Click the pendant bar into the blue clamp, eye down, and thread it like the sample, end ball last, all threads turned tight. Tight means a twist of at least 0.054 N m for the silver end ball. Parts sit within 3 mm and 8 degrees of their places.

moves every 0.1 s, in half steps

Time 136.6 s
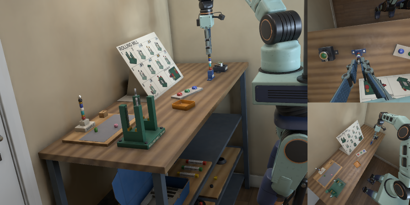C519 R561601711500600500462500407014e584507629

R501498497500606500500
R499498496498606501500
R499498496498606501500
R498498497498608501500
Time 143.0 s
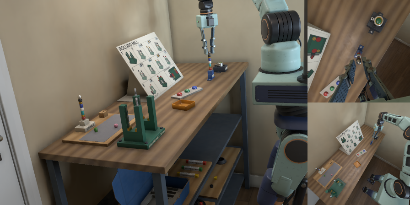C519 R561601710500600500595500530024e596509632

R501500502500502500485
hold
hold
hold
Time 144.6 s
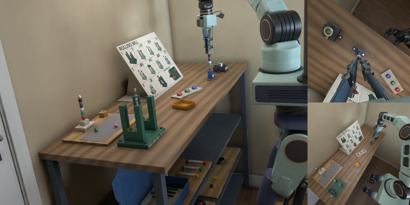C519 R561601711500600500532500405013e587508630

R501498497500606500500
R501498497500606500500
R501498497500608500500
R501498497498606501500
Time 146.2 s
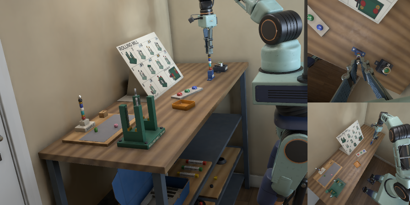C519 R562601711501600500478500598013e569510625

R495498496499604503500
R493498497499606503500
R493498497498606501500
R493498497498608501500
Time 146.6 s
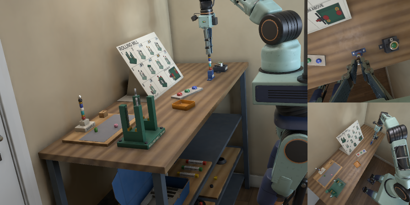C519 R562601711500600500555500583013e565512625

R493498497500606500500
R493498497500604500500
R494498499499598503500
R494498499499560503500
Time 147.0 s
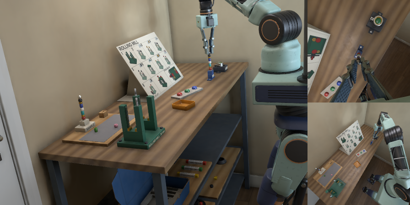C519 R562601711501600500596499529013e561514624

R494498499500520500500
hold
hold
R496498498499498503510
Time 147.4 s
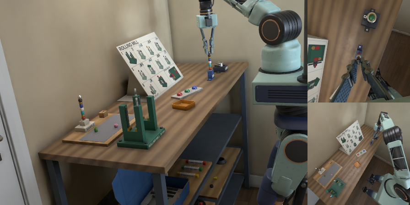C519 R561601711501600500599499510013e561515624

hold
hold
R500502500500500500500
R500502500500492500500
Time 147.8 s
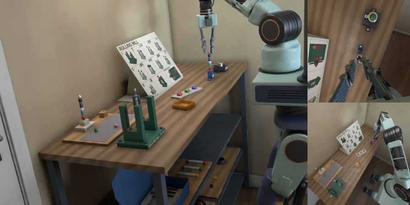C519 R561601710500600500599500511024e561514624

R500500500500454500500
R500500500500416500500
R501500502502398499500
R501500502502394499500
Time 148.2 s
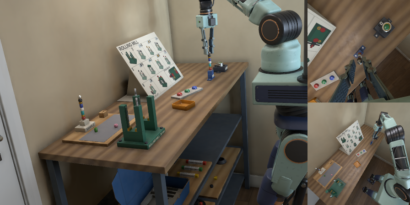C519 R561601711500600500580500560024e564513624

R500498500502394499500
R502500499500394500500
R500500500500394500500
R501500502502392499500
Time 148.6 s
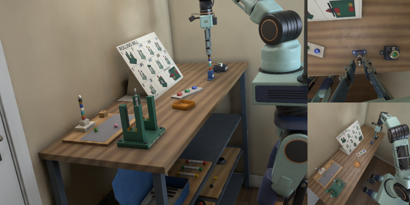C519 R561601710500600500522500598024e568510625

R500500500502394499500
R502500499499394498500
R500498500500394500500
R500500500500394500500
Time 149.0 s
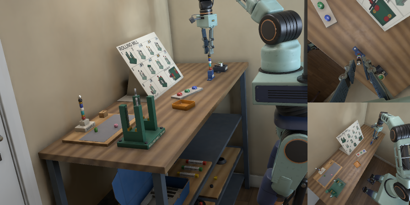C519 R561601711500600500436500577024e572509626

R500500500500396500500
R500500500500396500500
R503500501502394499500
R500500500500394500500
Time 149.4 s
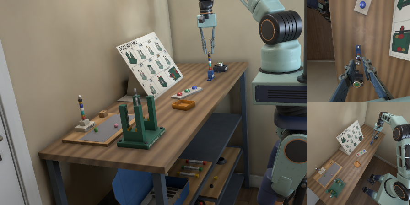C519 R561601711500600500400500507024e577507627

R500500500500392500500
R500500500500394500500
R500500500500394500500
R500500500502394499500
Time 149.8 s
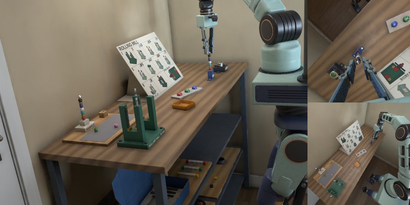C519 R561601711500600500426500433024e581507628

R500500500502392499500
R500498500500394500500
R501500502499394498500
R501502502501394497500
